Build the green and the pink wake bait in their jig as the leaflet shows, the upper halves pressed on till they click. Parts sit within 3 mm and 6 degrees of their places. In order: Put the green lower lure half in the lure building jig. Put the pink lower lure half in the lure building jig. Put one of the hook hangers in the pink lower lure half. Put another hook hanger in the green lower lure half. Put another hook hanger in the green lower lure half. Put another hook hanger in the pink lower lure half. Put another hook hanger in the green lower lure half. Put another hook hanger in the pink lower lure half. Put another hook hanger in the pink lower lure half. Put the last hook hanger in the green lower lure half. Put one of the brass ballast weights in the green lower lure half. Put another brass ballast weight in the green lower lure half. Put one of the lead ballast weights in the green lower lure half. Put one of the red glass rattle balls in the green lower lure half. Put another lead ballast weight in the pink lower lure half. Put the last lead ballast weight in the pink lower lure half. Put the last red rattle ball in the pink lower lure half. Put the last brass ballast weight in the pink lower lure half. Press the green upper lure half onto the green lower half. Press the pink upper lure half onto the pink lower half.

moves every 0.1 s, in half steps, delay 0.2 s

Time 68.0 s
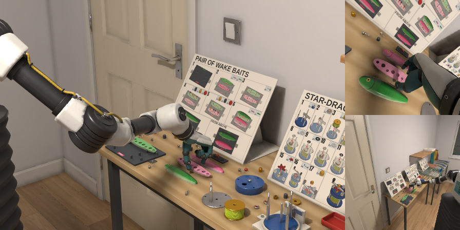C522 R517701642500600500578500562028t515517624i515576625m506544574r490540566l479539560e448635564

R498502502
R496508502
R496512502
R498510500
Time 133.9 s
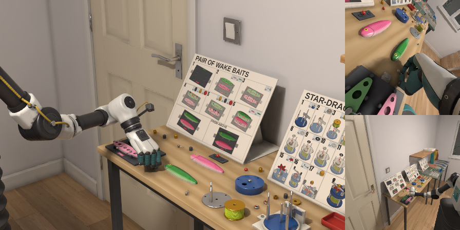C522 R479709648500600500570500428000t518536606i519555607m506544569r490540562l479539556e403651610

R496466502500480500500i500498499
R493464510500470500500
R491462521500464500500t500503499r500500499
R486470531500462500500
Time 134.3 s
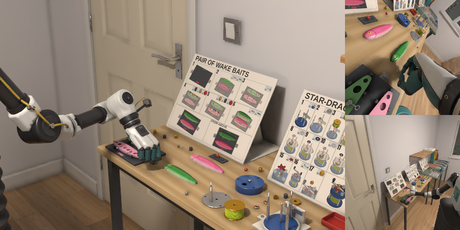C522 R479704648500600500576500435000t518536606i519554608m506544568r490541561l479540555e403651607

R484478539500460498500
R483488543500460498500
R483492543500460500500
R483494543500460500500
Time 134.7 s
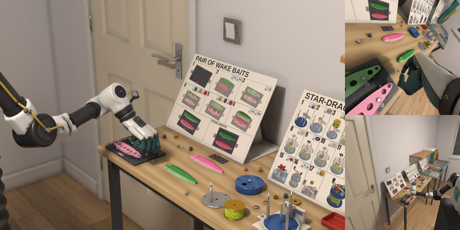C522 R476699655500600500591500459000t518536606i519554608m506544568r490541560l479540555e401653604

R483496543502462500500
R483496543502462500500
R483496545500460500500
R481496545500460500500
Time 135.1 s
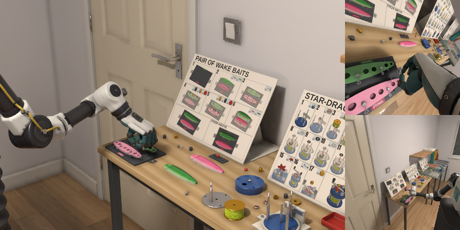C522 R473698664500600500599500486000t518536606i519554608m506544568r490541560l479540555e397655605

R481496545502460500500
R483496543502460498500
R483496543500462498500
R483496543500462500500
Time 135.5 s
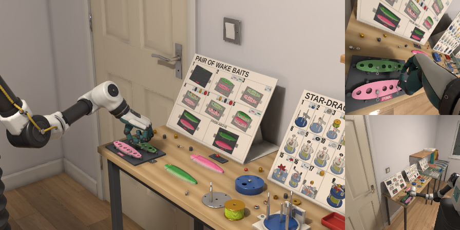C522 R470698674500600500599500515000t518536606i519554608m506544568r490541560l479540555e395655607

R483496545502460500500
R483498543502460500500
R483496543500460500500
R483496543500462500500
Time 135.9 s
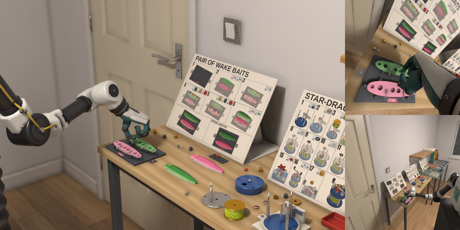C522 R467698683500600500590500543000t518536606i519554608m506544568r490541560l479540555e395654609

R481496543502462500500
R481496543502460500500
R483496543500460500500
R486504535500466500500
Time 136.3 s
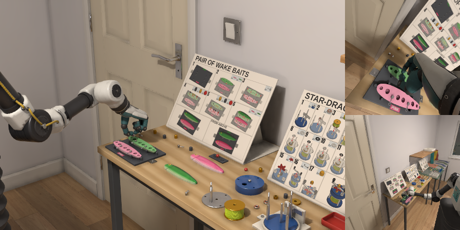C522 R463698692500600500575500566000t518536606i519554608m506544568r490541560l479540555e395653613

R491514523502474500500
R493516510502484500500
hold
R498498498500498498500
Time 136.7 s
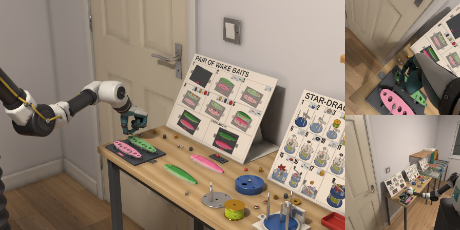C522 R461701699500600500558500581000t518536606i519554608m506544568r490541560l479540555e397650617

hold
R496496500500500500500
hold
R494498500500498500500
R492500500500496500500
